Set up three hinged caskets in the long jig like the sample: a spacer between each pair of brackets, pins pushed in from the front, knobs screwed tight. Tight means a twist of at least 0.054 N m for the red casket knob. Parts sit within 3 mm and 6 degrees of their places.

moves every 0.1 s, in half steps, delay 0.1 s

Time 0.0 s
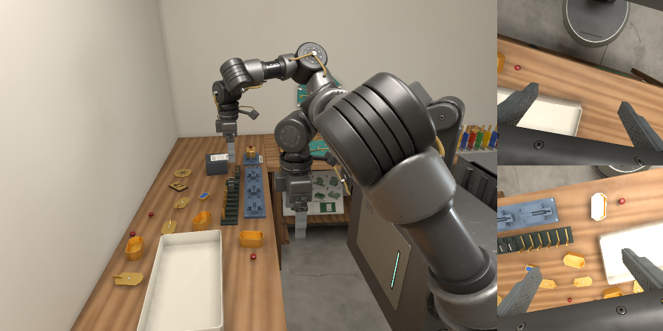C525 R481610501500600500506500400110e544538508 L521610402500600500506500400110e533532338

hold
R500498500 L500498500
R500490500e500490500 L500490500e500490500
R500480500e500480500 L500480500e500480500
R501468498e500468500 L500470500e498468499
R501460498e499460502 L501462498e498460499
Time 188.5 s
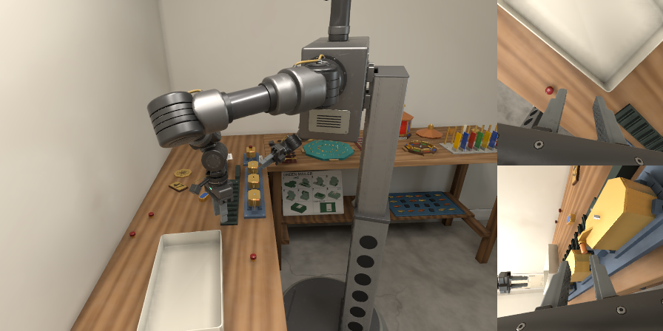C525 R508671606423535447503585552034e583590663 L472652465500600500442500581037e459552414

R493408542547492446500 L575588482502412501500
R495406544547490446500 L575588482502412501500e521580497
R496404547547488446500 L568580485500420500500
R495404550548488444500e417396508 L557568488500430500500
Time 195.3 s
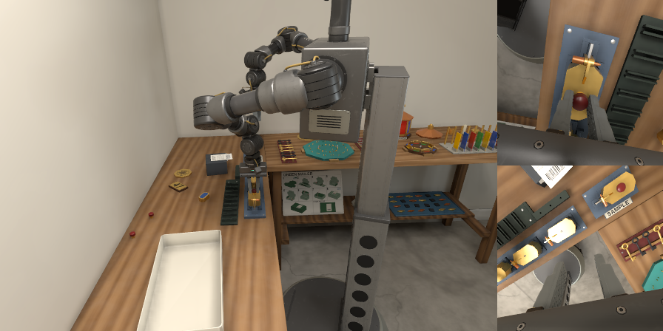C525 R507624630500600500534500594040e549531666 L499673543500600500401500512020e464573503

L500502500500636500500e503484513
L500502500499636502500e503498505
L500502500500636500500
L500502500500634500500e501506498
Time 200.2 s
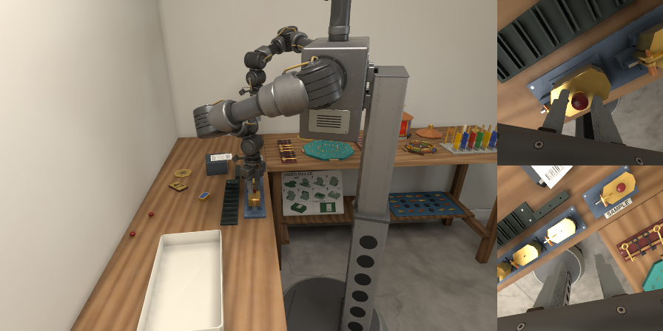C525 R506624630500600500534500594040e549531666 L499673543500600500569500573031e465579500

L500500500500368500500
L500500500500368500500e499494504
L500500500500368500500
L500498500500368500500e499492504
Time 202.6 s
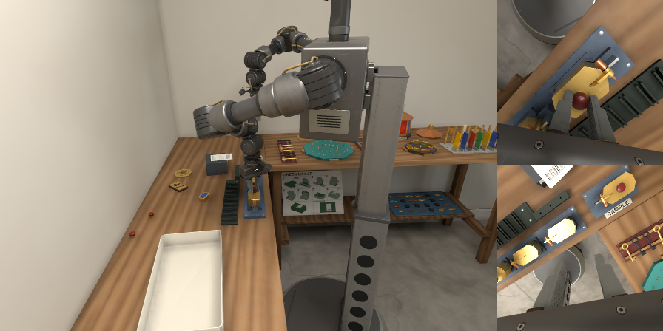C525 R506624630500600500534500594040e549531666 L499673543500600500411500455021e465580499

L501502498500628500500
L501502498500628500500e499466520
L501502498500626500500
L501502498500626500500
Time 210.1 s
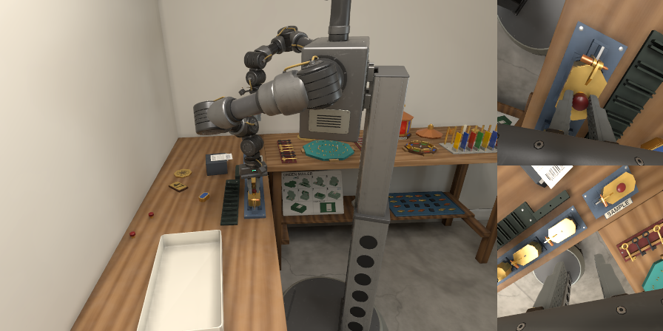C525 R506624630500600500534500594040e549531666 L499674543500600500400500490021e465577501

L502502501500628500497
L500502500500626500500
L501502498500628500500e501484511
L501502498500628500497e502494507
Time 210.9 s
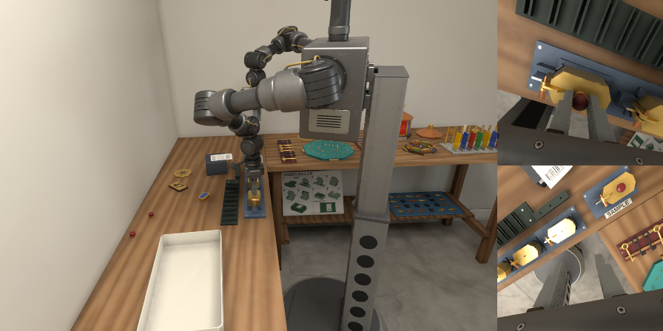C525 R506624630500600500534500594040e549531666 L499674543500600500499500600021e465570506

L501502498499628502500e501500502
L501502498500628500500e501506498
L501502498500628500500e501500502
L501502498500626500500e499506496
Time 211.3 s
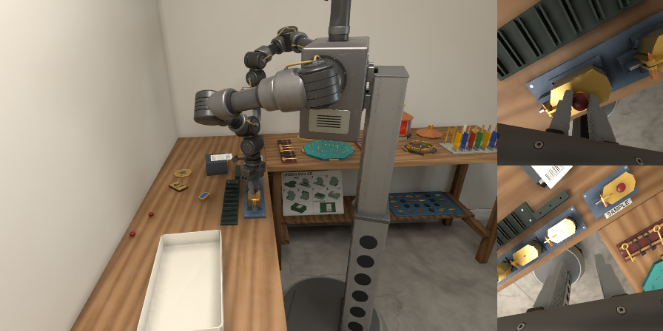C525 R506624630500600500534500594040e549531666 L499674543500600500573500568021e465570506

L501502498500628500500
L501502498500628500500e501504498
L501502498500628500500e501504498
L501502498500626500500e500510494
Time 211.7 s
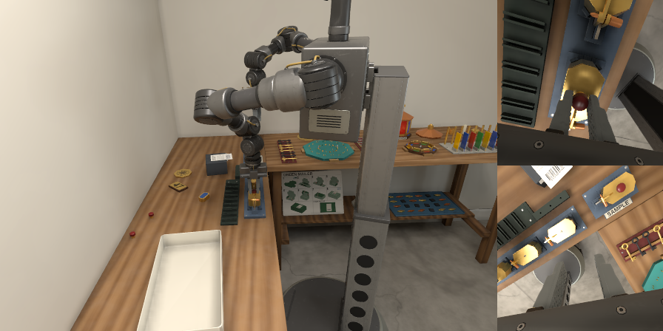C525 R506624630500600500534500594040e549531666 L499674543500600500600500493021e465569506

L500502500500628500500e501500502
L498502499500628500500e501500502
L498502499500628500500e501506498
L498502499500628500500e501504498
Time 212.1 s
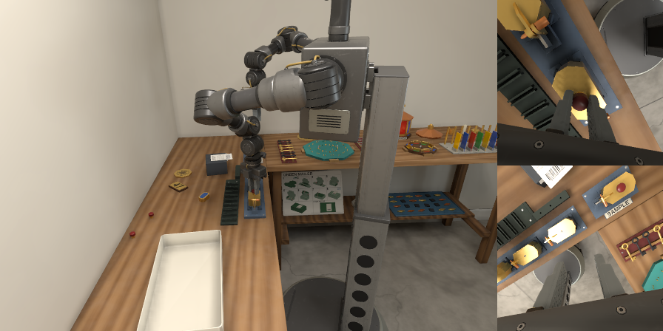C525 R506624630500600500534500594040e549531666 L499674543500600500562500422021e465569506

L498502499500626500500
L500502500500628500500
L500502500500618500500
L500502500500578500500
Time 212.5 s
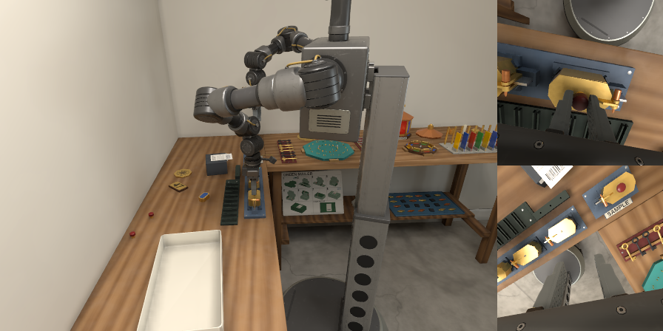C525 R506624630500600500534500594040e549531666 L499674543500600500485500401021e465567507

hold
hold
hold
L500500500500500500500
hold
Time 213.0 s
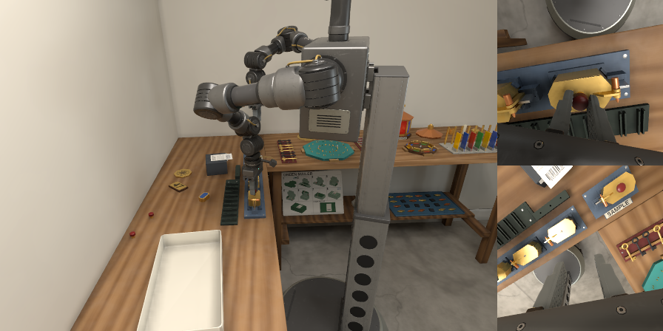C525 R506624630500600500534500594040e549531666 L499674543500600500461500408021e466565509

hold
hold
L500500500500500500510
hold
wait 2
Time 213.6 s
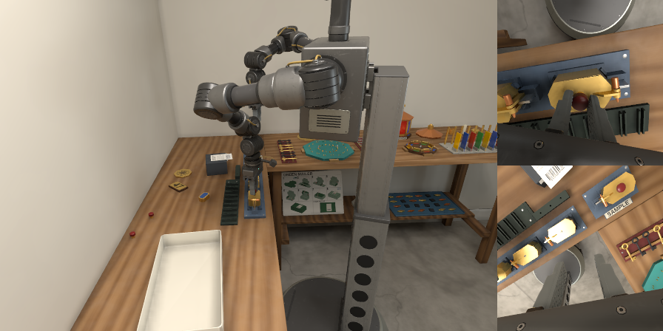C525 R506624630500600500534500594040e549531666 L499674543500600500461500408029e466565509

L500500500500494500500
L500500500500458500500
L500500500500414500500
L500500500500384500500
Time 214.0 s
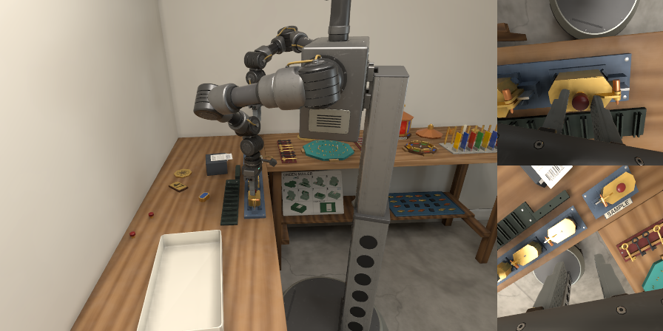C525 R506624630500600500534500594040e549531666 L499674543500600500468500405031e466565509

L501502498499376502500
L500500500499374502500
L500500500500374500500
L500500500502374501500
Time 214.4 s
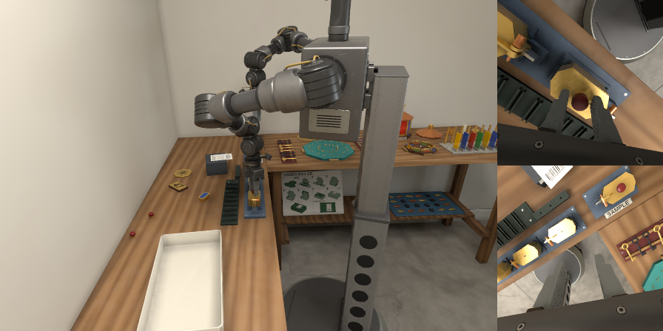C525 R506624630500600500534500594040e549531666 L499674543500600500552500414031e465572505

L501502498500374500500
L501500498500374500500
L500500500500374500500
L500500500499376502500e502510494
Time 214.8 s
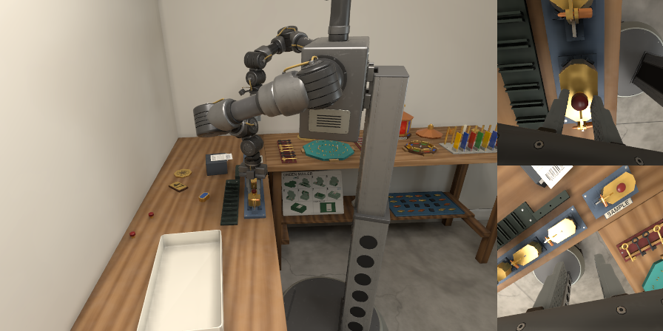C525 R506624630500600500534500594040e549531666 L499674543500600500595500470031e465578500

L500500500500380500500e502504501
L500500500500402500500
L500500500500432500486e500502500
L500500500500464500500
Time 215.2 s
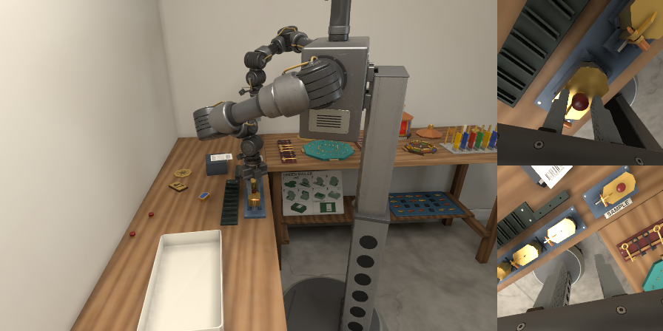C525 R506624630500600500534500594040e549531666 L499674543500600500588500548031e465581499

hold
hold
L500500500500504500500
L500500500500538500500
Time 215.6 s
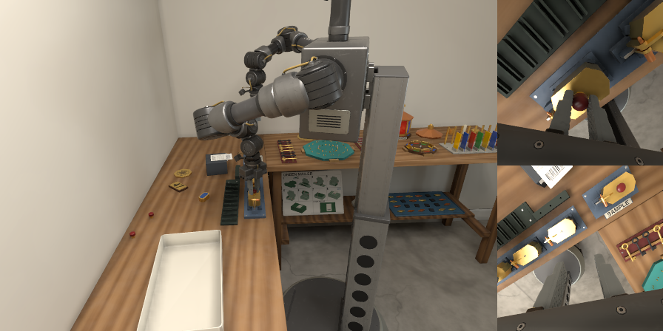C525 R506624630500600500534500594040e549531666 L499674543500600500582500557021e465580499

L500500500500578500500
L500500500500608500500
L502500501500616500500e499468520
L500500500500616500500
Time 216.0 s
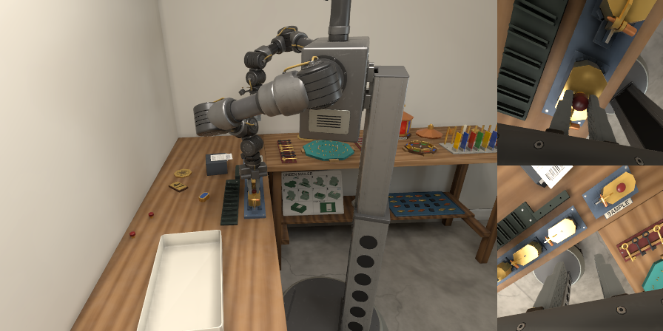C525 R506624630500600500534500594040e549531666 L499674543500600500599500511021e465578501

L500500500500614500500
L501500498500614500500
L501500498500616500500
L500500500500616500500e500486508
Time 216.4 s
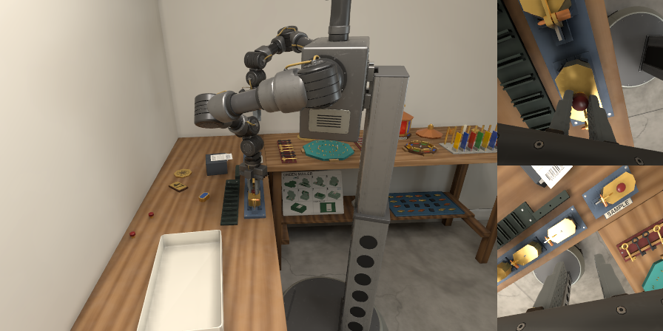C525 R506624630500600500534500594040e549531666 L499674543500600500585500448021e465572505

L500500500500618500500e501500502
L500500500500616500500e499506496
L501500498500612500500
L500500500500580500500
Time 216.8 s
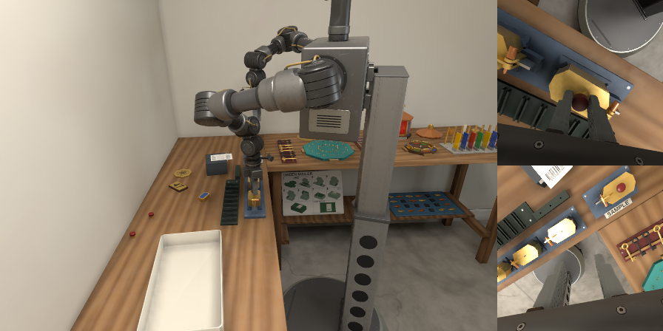C525 R506624630500600500534500594040e549531666 L499674543500600500527500404021e465570506

L500500500500540500500
hold
hold
L500500500500500500510
hold
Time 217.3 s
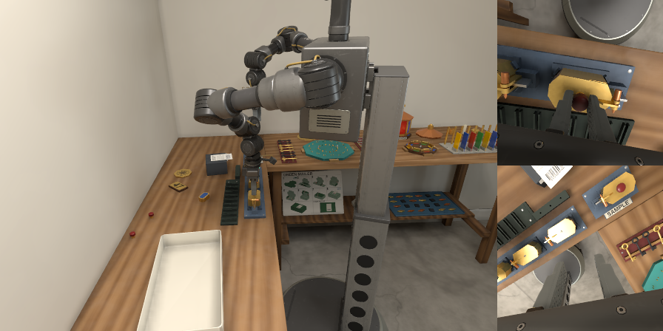C525 R506624630500600500534500594040e549531666 L499674543500600500492500400021e465569507

hold
hold
hold
hold
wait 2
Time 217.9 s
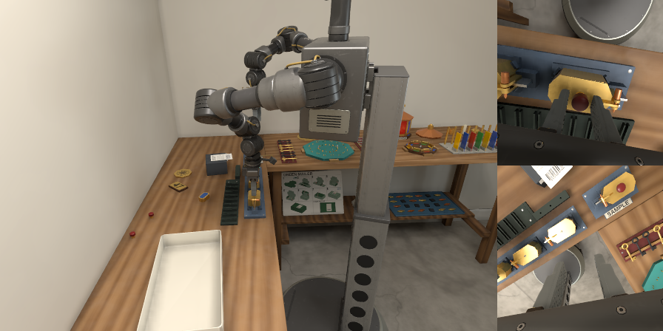C525 R506624630500600500534500594040e549531666 L499674543500600500492500400031e465569507

hold
L500490500
L501478498
L499468496500496500500
L496468491500490500500
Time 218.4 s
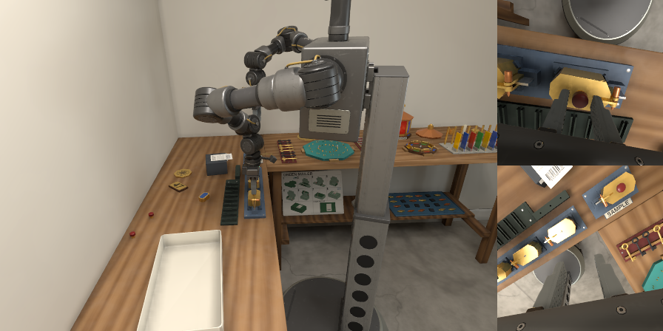C525 R506624630500600500534500594040e549531666 L499672543500600500492500400031e465567507

L491478477500474500500
L486490459499454502507
L479498439499434502500
L473502427499418504500
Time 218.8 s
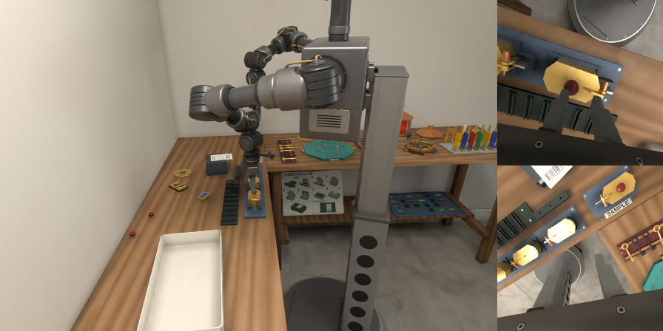C525 R507624630500600500534500594040e549531666 L498668540500600500507500400031e462565503

L472502418499410504500
L474502419501408504500
L474500419501408504500
L473500421501408504500
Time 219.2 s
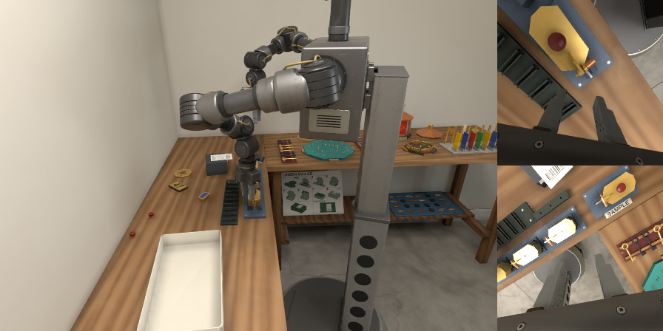C525 R506624630500600500534500594040e549531666 L492668523497600499565501424038e456568489

L472500418501408504500e480504418
L472500418503408505500e483502415
L472500418503408505500e484498411
L472500418503408505500e490500411
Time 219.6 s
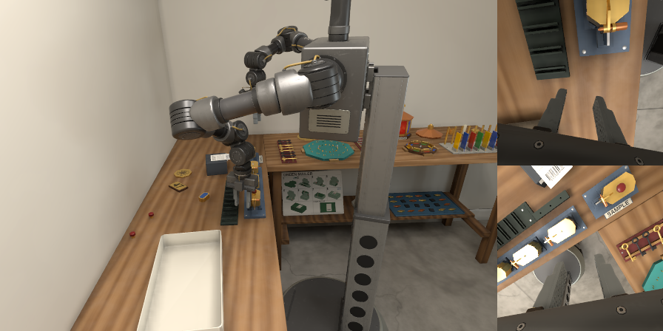C525 R506624630500600500534500594040e549531666 L487668508495600498596504474038e453569474

L472500418503410505500e493498409
L472500418503410505500
L474500419505408505500
L472500418505408505500
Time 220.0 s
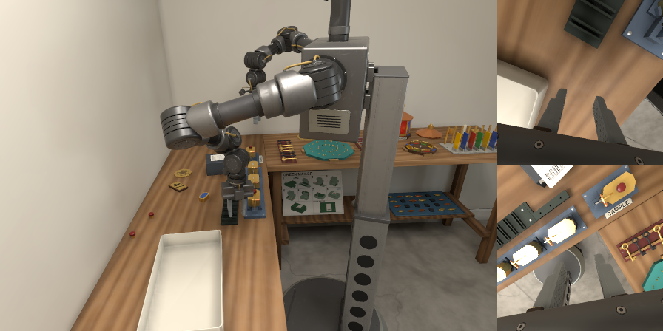C525 R506624630500600500534500594040e549531666 L481668493494600497595507532038e451569456

L472500418504408507500
L471500420504408507500
L474500419506408508500e521488404
L474500419507408506500
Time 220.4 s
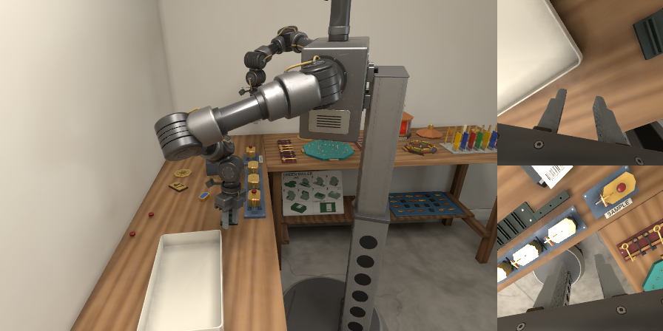C525 R506624630500600500534500594040e549531666 L476668478491600496559508580038e453568438

L472500418507410506500
L474500419509410506500
L472500418508408508500
L471498420508410508500
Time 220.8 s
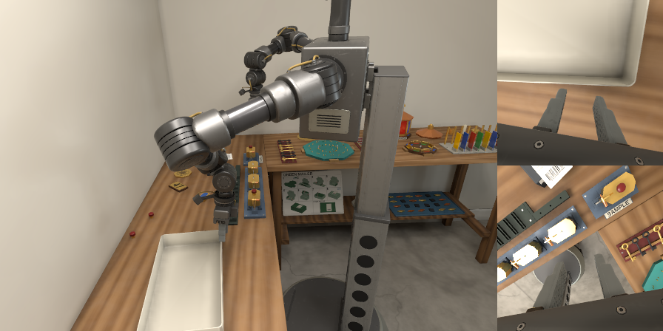C525 R506624630500600500534500594040e549531666 L471668462490599496504505600038e459566418

L471500420508410508500e543480420
L473500421508410508500
L475502428508418508500
L479502437509430506500
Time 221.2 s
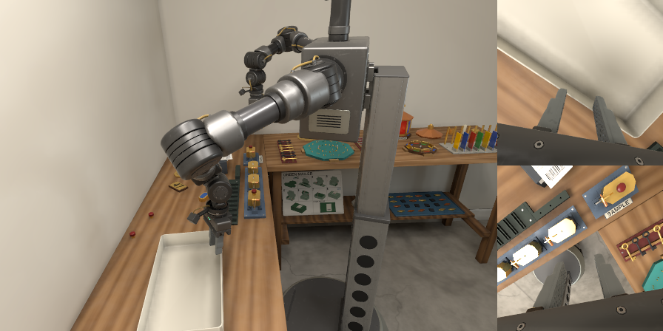C525 R506624630500600500534500594040e549531666 L465668447488599494447498585038e468563403

L484504457505452503500
L492504473503470503500
L496504491
L499502498
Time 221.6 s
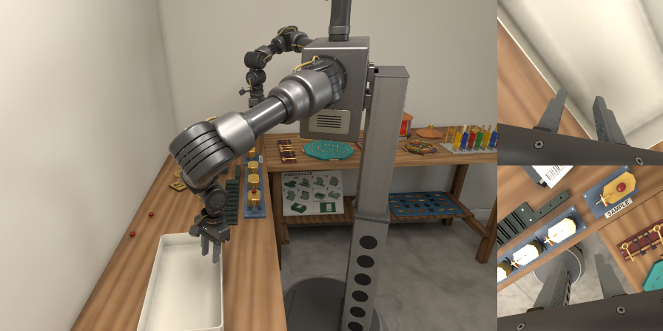C525 R507624630500600500534500594040e549531666 L463669440487599494425494566038e474562395

hold
hold
hold
B500500498
B500500490
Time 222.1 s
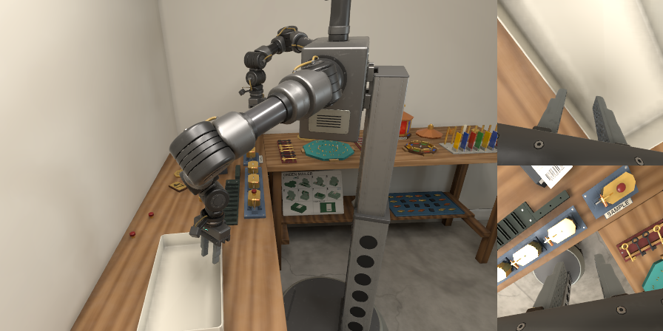C525 R506624630500600500534500594040e549531666 L463669440487599494425494565038e474562394

B500500477
R501500502 B500500463
R503500505 L501498504 B500500452
B500500442
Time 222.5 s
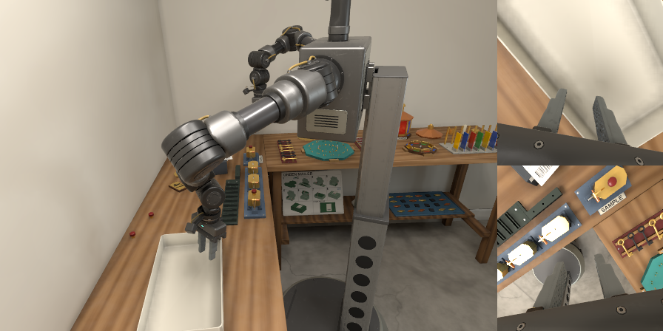C525 R513624634500600500539500592040e558531668 L459669446486599495428494570038e468562401

R503500503 L499498504 B500500433
B500500426
B500500421
R502500501 B500500419
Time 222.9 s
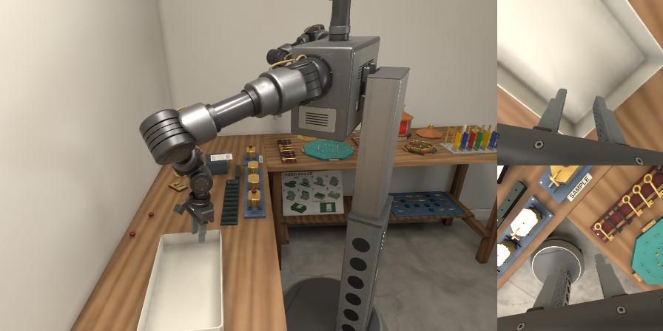C525 R537624645500600500556500583040e587531669 L448669470486599497442494582038e449562424

B500500418
B500500420
B500500425
B500500430
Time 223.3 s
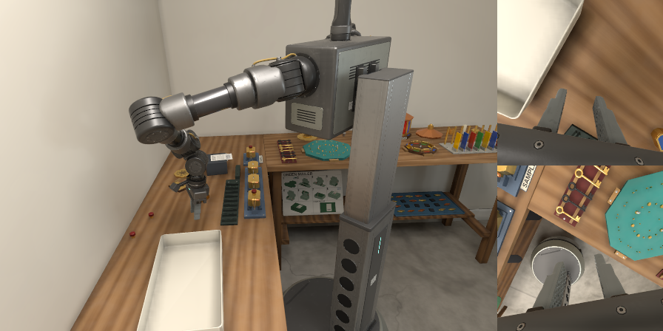C525 R568624652500600500573500568040e623531664 L442669502485599501463494593038e432562457

B500500437
B500500447
L501500498 B500500459
R496500499 B500500472
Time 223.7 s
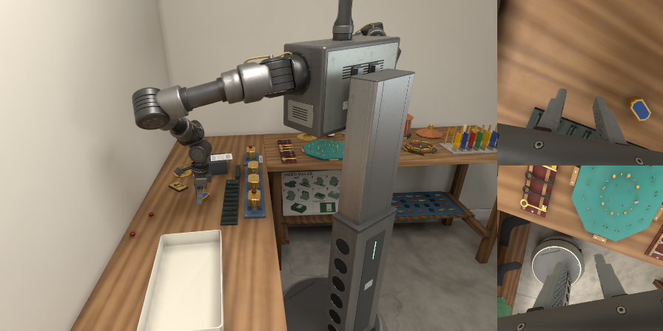C525 R594624652500600500584500554040e650531654 L443669528486599503480494598038e424562485

B500500485
R494498498 L497502495
hold
L499500498
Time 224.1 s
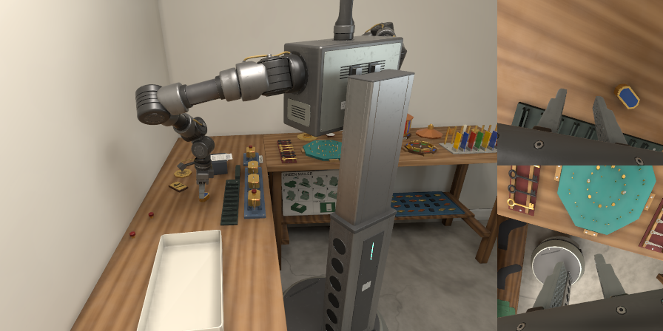C525 R601624651500600500587500549040e657531650 L444669535486599504486494599038e423562494

hold
hold
hold
hold
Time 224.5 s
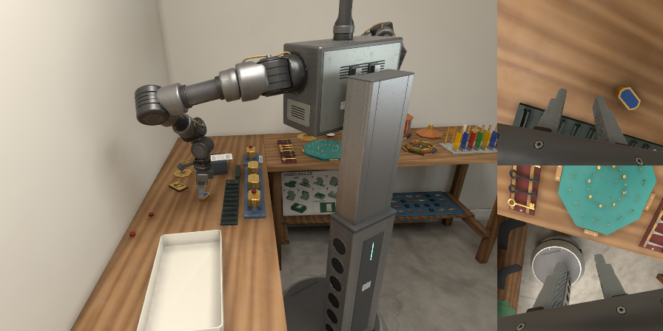C525 R601624651500600500587500549040e657531650 L443669535486599504486494599038e423562493

hold
L497500497500496500500
L491502494502490501500
L477504486504472499500
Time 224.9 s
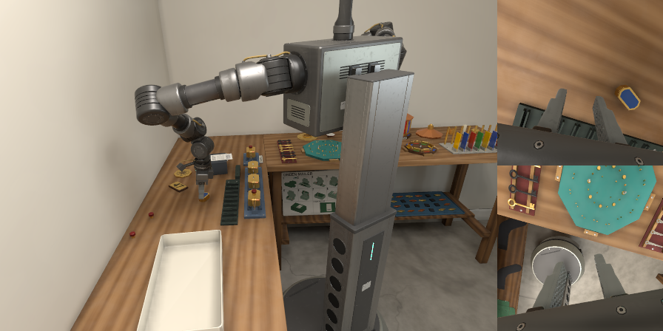C525 R601624651500600500587500549040e657531650 L443669535486599504485494599038e423562493

L462506478508454500500
L446508468511434499500
L438510461513424499500
L430510459515416500500
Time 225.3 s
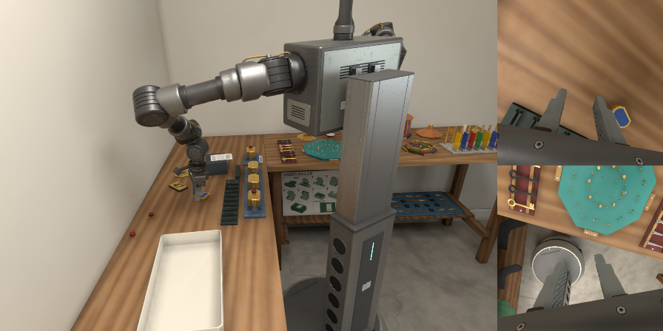C525 R601624651500600500587500549040e657531650 L437670531485599504460490591038e423561486

L428510459515414500500
L430510459515414500500
L430510459515414498500
L430510459517414498500e506490469
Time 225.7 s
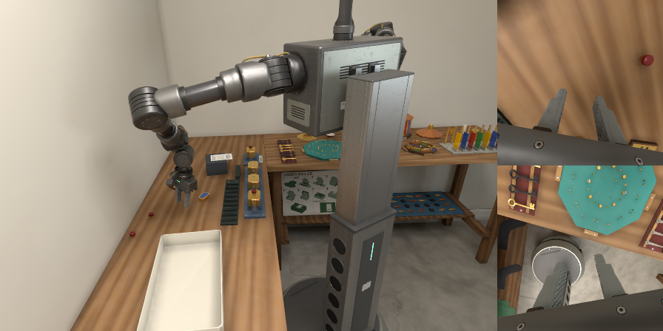C525 R601624651500600500587500549040e657531650 L424672523483598505418483555038e424560476

L428508459517414498500
L429510457516414500500
L430510459516416500500
L431510457519416499500
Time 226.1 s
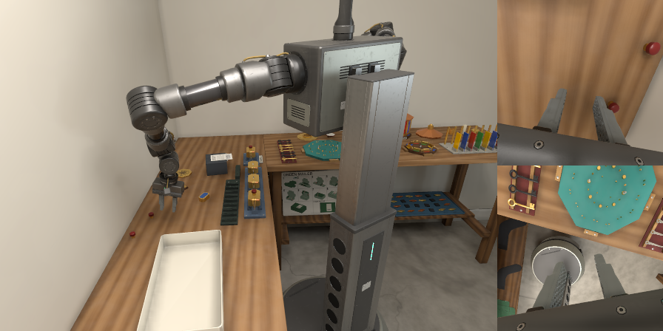C525 R601624651500600500587500549040e657531650 L412674517482598505402482508038e426558471

L430508459519414499500
L431510457519414499500
L431510462519416499500
L430510459519416499500
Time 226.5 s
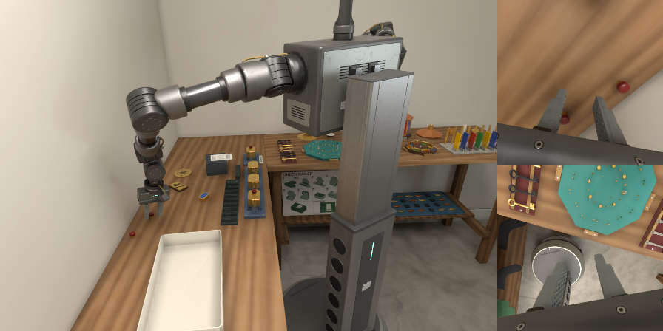C525 R601624651500600500587500549040e657531650 L398676508479598506417485447038e427559468

L433510462519418497500
L439510464517426498500
L450508470515438500500e500508508
L468510479510460501500e497508512
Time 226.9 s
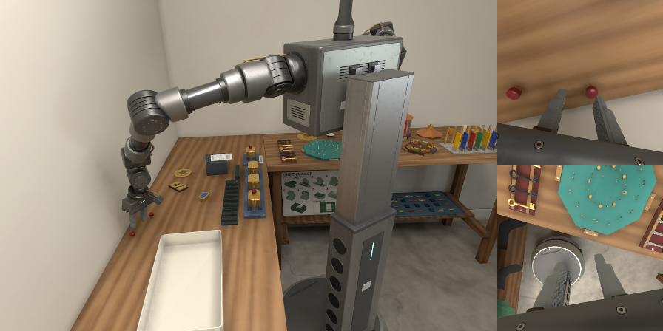C525 R601624651500600500587500549040e657531650 L386678501478597506451494413038e427561468

L482512489506478500500
L493516496
L498514499
L500510500
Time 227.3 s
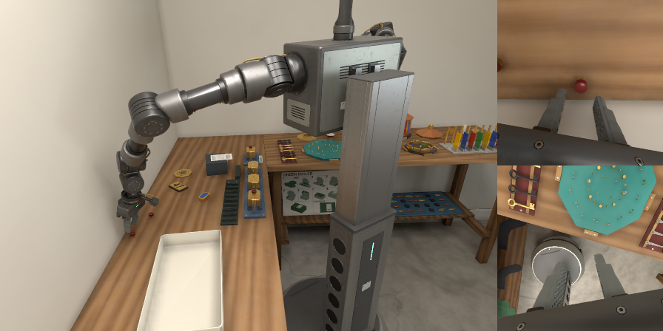C525 R601624651500600500587500549040e657531650 L380680498477597507473500404038e427563470

hold
hold
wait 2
L500502500
L500516500
